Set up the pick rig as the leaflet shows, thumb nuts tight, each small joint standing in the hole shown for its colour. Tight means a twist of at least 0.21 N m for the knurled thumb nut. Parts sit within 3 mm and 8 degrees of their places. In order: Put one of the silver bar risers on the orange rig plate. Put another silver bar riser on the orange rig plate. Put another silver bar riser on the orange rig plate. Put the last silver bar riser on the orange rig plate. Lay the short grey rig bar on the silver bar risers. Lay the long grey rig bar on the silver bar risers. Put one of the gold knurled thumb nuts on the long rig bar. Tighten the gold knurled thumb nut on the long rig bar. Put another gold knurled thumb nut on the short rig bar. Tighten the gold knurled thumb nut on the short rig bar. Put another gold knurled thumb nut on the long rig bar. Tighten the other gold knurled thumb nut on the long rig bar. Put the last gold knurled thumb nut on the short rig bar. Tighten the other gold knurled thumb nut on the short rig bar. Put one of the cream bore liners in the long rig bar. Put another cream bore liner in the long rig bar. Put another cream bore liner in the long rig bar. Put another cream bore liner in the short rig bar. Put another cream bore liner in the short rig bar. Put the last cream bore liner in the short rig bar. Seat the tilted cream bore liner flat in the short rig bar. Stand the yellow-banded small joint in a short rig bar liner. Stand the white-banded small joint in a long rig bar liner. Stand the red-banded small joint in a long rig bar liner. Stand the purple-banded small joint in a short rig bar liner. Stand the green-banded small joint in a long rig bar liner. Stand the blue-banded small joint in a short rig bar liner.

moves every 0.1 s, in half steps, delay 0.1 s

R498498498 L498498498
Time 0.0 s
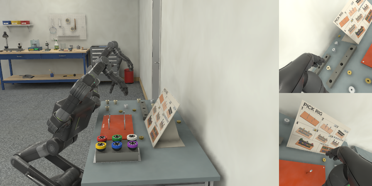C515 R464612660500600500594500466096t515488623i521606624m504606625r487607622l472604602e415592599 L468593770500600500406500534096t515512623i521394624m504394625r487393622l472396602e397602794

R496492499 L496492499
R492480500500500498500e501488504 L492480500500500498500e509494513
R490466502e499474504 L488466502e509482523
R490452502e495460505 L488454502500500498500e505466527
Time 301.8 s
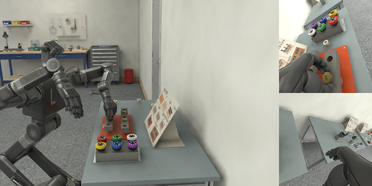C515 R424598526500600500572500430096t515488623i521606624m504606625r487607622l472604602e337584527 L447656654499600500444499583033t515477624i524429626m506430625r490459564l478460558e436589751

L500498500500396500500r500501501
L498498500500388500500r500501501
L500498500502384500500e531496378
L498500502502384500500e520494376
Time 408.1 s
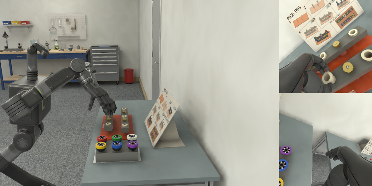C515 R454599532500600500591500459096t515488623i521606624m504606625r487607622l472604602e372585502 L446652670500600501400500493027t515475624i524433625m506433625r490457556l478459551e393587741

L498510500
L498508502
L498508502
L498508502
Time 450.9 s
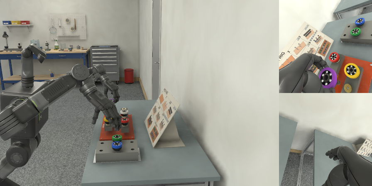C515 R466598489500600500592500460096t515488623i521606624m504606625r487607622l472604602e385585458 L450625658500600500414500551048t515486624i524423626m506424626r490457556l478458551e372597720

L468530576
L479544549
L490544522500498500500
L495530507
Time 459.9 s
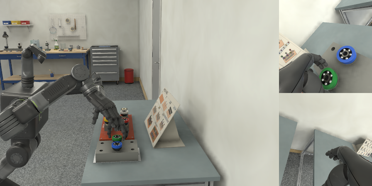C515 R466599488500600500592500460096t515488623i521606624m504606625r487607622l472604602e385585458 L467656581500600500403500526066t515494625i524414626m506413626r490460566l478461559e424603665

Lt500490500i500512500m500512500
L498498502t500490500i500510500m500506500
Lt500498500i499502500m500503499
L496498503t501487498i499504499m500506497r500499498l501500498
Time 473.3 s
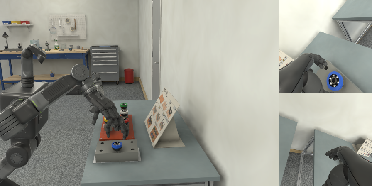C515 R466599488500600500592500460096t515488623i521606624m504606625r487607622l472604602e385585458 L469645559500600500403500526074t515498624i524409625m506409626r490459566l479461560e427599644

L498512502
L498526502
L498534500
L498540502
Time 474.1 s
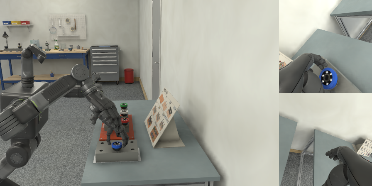C515 R466599488500600500592500460096t515488623i521606624m504606625r487607622l472604602e385585458 L469656559500600500403500526063t515493625i523415625m506414626r490459566l479461560e427606644

Lt500489500i500512500m500512500
Lt501500500i500501500m500501499
Lt501490499i500503499m500504498r500500498l500500498
Lt502479497i499507499m500508497r500500497
Lt502474495i499511498m499511497l501500497
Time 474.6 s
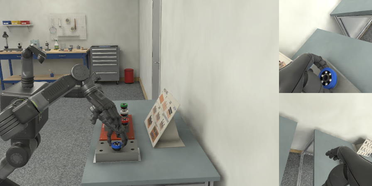C515 R466599488500600500592500460096t515488623i521606624m504606625r487607622l472604602e385585458 L469657559500600500403500526051t515487625i524422625m506422625r490459565l478461559e427606644

L498496502r500500497
L498488502t502473495i499515498m500515497r500500497l501499498
L498474502500500502500t502474495l501500498
L498450502r500500497l500500498
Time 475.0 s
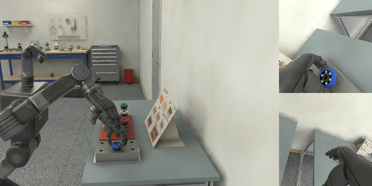C515 R466599488500600500592500460096t515488623i521606624m504606625r487607622l472604602e385585458 L469657559500600500403500526049t515486624i524422625m506422625r490459562l479460556e427606644

L498430500498498500500l500500498e499458496
L498404500498496498500
L496388501500492500500t502473494r500499497l500499498
L496382501500486500500e490414480
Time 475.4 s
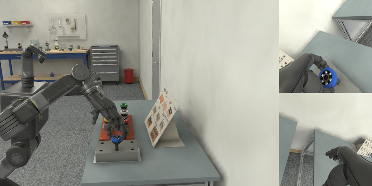C515 R466598488500600500592500460096t515488623i521606624m504606625r487607622l472604602e385584458 L469644559500600500403500525049t515486625i524423626m507422626r490459559l479460554e427599644

L498384502500482500500e484406479
L500384508500480500500r499499499l500499498e477400478
L497382515500480500500e474412481
L498388533500480500500e471416496
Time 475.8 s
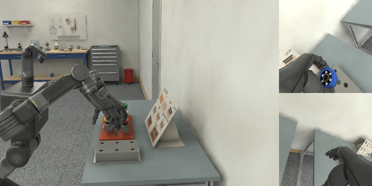C515 R466599488500600500592500460096t515488623i521606624m504606625r487607622l472604602e385584458 L469621559500600500401500513049t515486624i524423626m507422626r490458557l479459552e424581640

L496402552500482500500e471430516
L499414576500482500500e475446540
L498434594500482500500e481464557
L499458606500480500500r500499499e483478571
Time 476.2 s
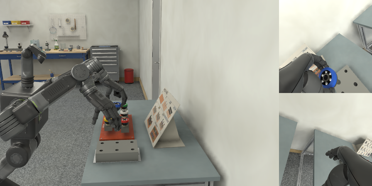C515 R466599488500600500592500460096t515488623i521606624m504606625r487607622l472604602e385584458 L468599571500600500400500498049t515486624i524423626m507422626r490458556l478458551e417565648

L498476613500480500500
L496490613500480500500
L496494611500482500500
L494500611502482502500e479508578
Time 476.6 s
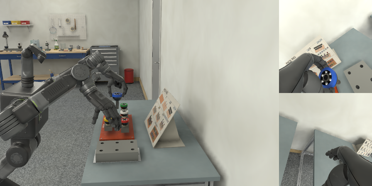C515 R466599488500600500592500460096t515488623i521606624m504606625r487607622l472604602e385584458 L469596591500600499401500486049t515486624i524423626m507422626r490457556l478458551e415564661

L492504612502480502500e472506577
L488510613500480500500e469510578
L485514611500480500500e467516578
L483520609500482500500e464520574
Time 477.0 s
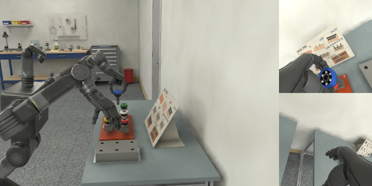C515 R466599488500600500592500460096t515488623i521606624m504606625r487607622l472604602e385585458 L467598617500600499404500470049t515486624i524423626m507422626r490457556l478458551e407568682

L481522608502482500500e461524573
L477530609500480502500e457528572
L476530605500480502500e456528566
L474534603500480500500e448530567
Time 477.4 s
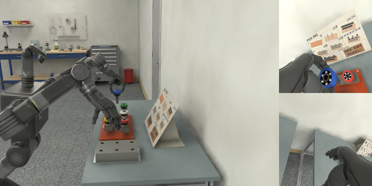C515 R466598488500600500592500460096t515488623i521606624m504606625r487607622l472604602e385585458 L464603636500600499409500459049t515486624i524423626m507422626r490457556l478458551e401571694

L471534600502482500500e445532564
L469538600500482500500e446538558
L468542598500480502500e443538554
L468544598500480500500e437536551
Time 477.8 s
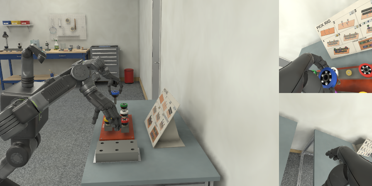C515 R466598488500600500592500460096t515488623i521606624m504606625r487607622l472604602e385585458 L457613660500600499416500446049t515486624i524423626m507422626r490457556l478458551e387581710

L468544596502482500500
L466546594500482500500
L465546593500480500500
L465546593500480502500
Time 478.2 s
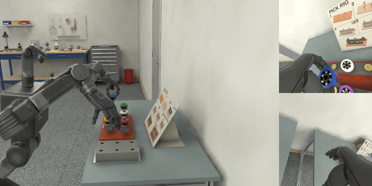C515 R466598489500600500592500460096t515488623i521606624m504606625r487607622l472604602e385585458 L451623680500600499424499435049t515486624i524423626m507422626r490457556l478458551e373589719

L467544590500482502500
L471540579500484500500
L476530564502486498500
L482518544502490500500
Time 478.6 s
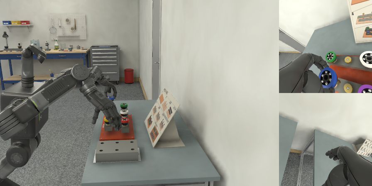C515 R466598489500600500592500460096t515488623i521606624m504606625r487607622l472604602e385585458 L445633697500600499433499426049t515486624i524423626m507422626r490457556l478458551e361596723

L487510527
L494502511500498500500
hold
hold
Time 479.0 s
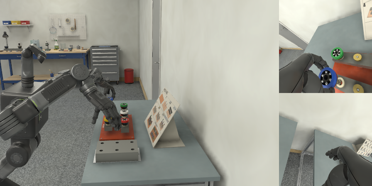C515 R466598489500600500592500460096t515488623i521606624m504606625r487607622l472604602e385585458 L443636703500600499436499423049t515486624i524423626m507422626r490457556l478458551e359598724

hold
hold
L500494498
L499494496
hold
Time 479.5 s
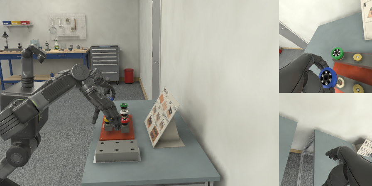C515 R466598489500600500592500460096t515488623i521606624m504606625r487607622l472604602e385585458 L443635702500600499436499423049t515486624i524423626m507422626r490457556l478458551e359598724

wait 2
L498498500
L500502500502500500500
L500506500
L500508498
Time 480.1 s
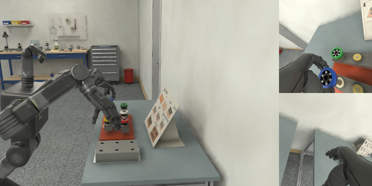C515 R466598489500600500592500460096t515488623i521606624m504606625r487607622l472604602e385585458 L443636702500600500436500423049t515486624i524423626m507422626r490457556l478458551e359598723

L498508498
L498506500
L498506500
L498506500
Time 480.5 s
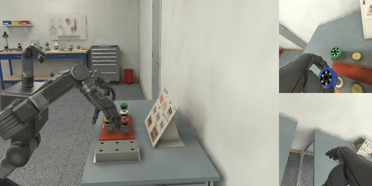C515 R466598489500600500592500460096t515488623i521606624m504606625r487607622l472604602e385585458 L443639702500600500436500423049t515486624i524423626m507422626r490457556l478458551e359598724

L498506498
L498506498
L500506498
L500506498
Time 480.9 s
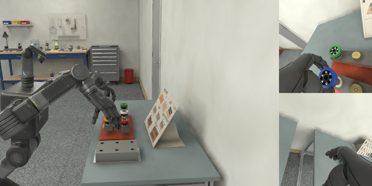C515 R466598489500600500592500460096t515488623i521606624m504606625r487607622l472604602e385585458 L443641702500600500436500423049t515486624i524423626m507422626r490457556l478458551e359599724

L498506498
L498508500t503473494i497514497
L498508500
L498506498
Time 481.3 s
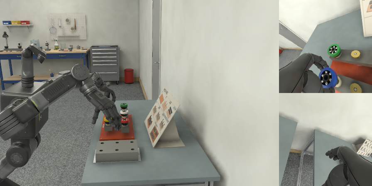C515 R466598489500600500592500460096t515488623i521606624m504606625r487607622l472604602e385585458 L443644702500600500436500423049t516486624i524423625m507423626r490457556l478458551e359599724

L498506498
L498506498
L500508498
L500506498
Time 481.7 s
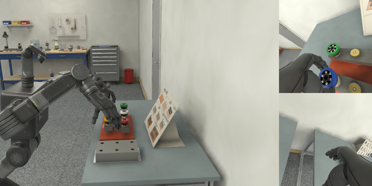C515 R466598489500600500592500460096t515488623i521606624m504606625r487607622l472604602e385585458 L443646702500600500436500423049t516486624i523422625m506423626r490457556l478458551e359600724

L500506498
L498506500t501473494m500513496
L498506500
L498506498
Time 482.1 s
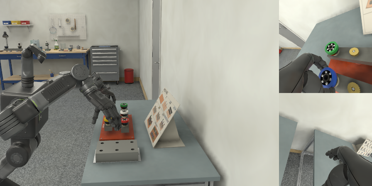C515 R466598489500600500592500460096t515488623i521606624m504606625r487607622l472604602e385585458 L443648702500600500436500423049t516486624i523422625m506423626r490457556l478458551e359600724

L498508498t500486498i500507499m500507498
L498506498t500499500i500500501m500500501
Lt500501500i500499500m500499500
Lt500501500i499498500m500498500
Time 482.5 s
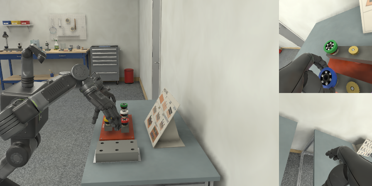C515 R466598489500600500592500460096t515488623i521606624m504606625r487607622l472604602e385585458 L443650702500600500436500423051t516488624i523421626m506422626r490457556l478458551e358601724

Lt500501500i500498500m500498500
L500500500t500502500i500498500m500498500
Lt500507500i500492500m500492500r500501504l500501503
Lt499506500i500494500
Lt499504500r500502507l501502506
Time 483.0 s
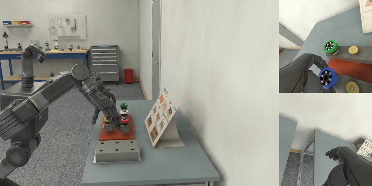C515 R466598489500600500592500460096t515488623i521606624m504606625r487607622l472604602e385585458 L443650702500600500436500423058t516491624i523417626m506418626r490457557l478459551e359601724

Lt499500500l500501503
L498492500r500499503
L498484500r500500502l500500502
L498466500t500506500i501493500m500494500r500500502
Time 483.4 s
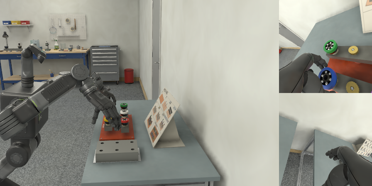C515 R466598489500600500592500460096t515488623i521606624m504606625r487607622l472604602e385585458 L443650702500600500436500423066t515494624i523413626m506412626r490459563l478460556e359601724

L498444498t500512500i501488500m500489500
L493422495r500500501l501500502
L484406489i500494499m500494499r500501501e500478500
Re498496500 L475406485e500474498
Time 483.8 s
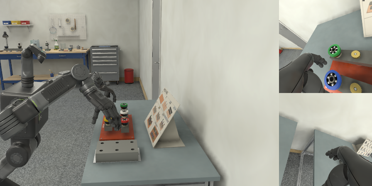C515 R466598489500600500592500460096t515488623i521606624m504606625r487607622l472604602e385584458 L442637702500600500436500423088t515505625i524402626m507402626r490459565l479461559e359598724

L473418485
L477440488
L484458491
L491478496
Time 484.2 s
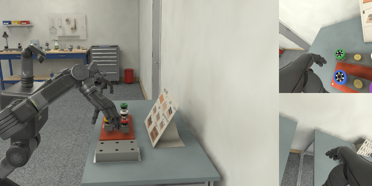C515 R466598489500600500592500460096t515488623i521606624m504606625r487607622l472604602e384584458 L437622699500600500436501423090t515506624i524401625m507401625r490460566l479461559e358595723

L496490499
hold
hold
hold
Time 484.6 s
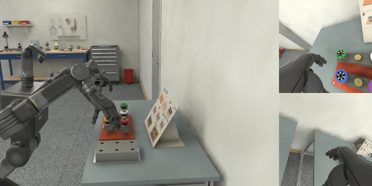C515 R466598489500600500592500460096t515488623i521606624m504606625r487607622l472604602e384584458 L437620698500600500436500423090t515506624i524401625m507401625r490460566l479461559e358594723

hold
hold
L500500500
hold
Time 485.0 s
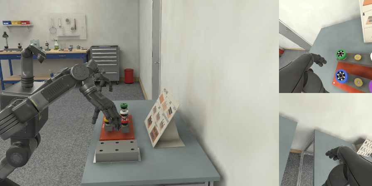C515 R466598489500600500592500460096t515488623i521606624m504606625r487607622l472604602e384584458 L437620698500600500436500423090t515506624i524401625m507401625r490460566l479461559e359594723

hold
hold
hold
hold
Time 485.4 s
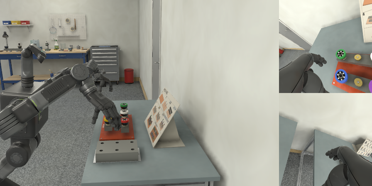C515 R466598489500600500592500460096t515488623i521606624m504606625r487607622l472604602e384584458 L437620698500600500436500423090t515506624i524401625m507401625r490460566l479461559e359594723

done
